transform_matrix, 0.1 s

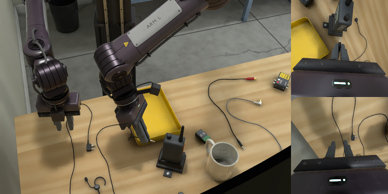R 412 -143 898, 0 0 -100, -2 100 0, 24. L 460 88 893, 35 34 -87, 92 -32 24, 6. Base. Camera 992 49 1668, -66 5 -75, 6 100 2
right matrix: -1.000 -0.017 -0.004 0.412 -0.017 1.000 0.002 -0.143 0.004 0.002 -1.000 0.898; gripper: 0.024
left matrix: 0.199 0.917 0.346 0.460 0.883 -0.320 0.342 0.088 0.424 0.238 -0.874 0.893; gripper: 0.006
base: 0.000 0.000 0.000

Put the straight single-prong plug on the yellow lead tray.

right matrix: -1.000 -0.017 -0.004 0.412 -0.017 1.000 0.000 -0.142 0.004 0.000 -1.000 0.898
left matrix: 0.198 0.916 0.348 0.458 0.883 -0.320 0.342 0.082 0.425 0.240 -0.873 0.892; gripper: 0.000
